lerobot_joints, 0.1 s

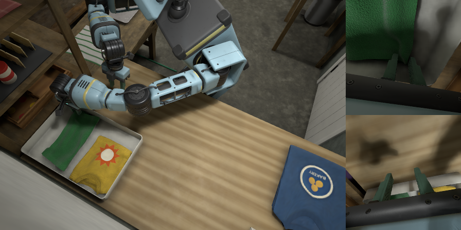R joints 126 7 -85 100 87 -89 55, 453 65 124, 14 11 -98, -61 79 0, 46. L joints 121 6 -95 50 92 -81 -95, 666 60 39, 7 -4 -100, 65 -76 7, 24. Torso joints 340. Base. Camera 501 693 991, -23 -40 -89, -91 41 4
{"right_j1.pos": 126.4, "right_j2.pos": 7.4, "right_j3.pos": -85.1, "right_j4.pos": 99.7, "right_j5.pos": 87.2, "right_j6.pos": -88.6, "right_j7.pos": 54.7, "right_grip.pos": 42, "left_j1.pos": 121.3, "left_j2.pos": 6.1, "left_j3.pos": -95.1, "left_j4.pos": 49.9, "left_j5.pos": 91.8, "left_j6.pos": -81.5, "left_j7.pos": -95.3, "left_grip.pos": 22, "t1.pos": 340.0, "forward.pos": 0.0, "left.pos": 0.0, "turn_left.pos": 0.0}

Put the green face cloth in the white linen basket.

{"right_j1.pos": 126.4, "right_j2.pos": 7.4, "right_j3.pos": -85.1, "right_j4.pos": 99.7, "right_j5.pos": 87.2, "right_j6.pos": -88.6, "right_j7.pos": 54.7, "right_grip.pos": 42, "left_j1.pos": 121.2, "left_j2.pos": 1.5, "left_j3.pos": -95.3, "left_j4.pos": 42.2, "left_j5.pos": 92.2, "left_j6.pos": -83.8, "left_j7.pos": -98.5, "left_grip.pos": 33, "t1.pos": 340.0, "forward.pos": 0.0, "left.pos": 0.0, "turn_left.pos": 0.0}
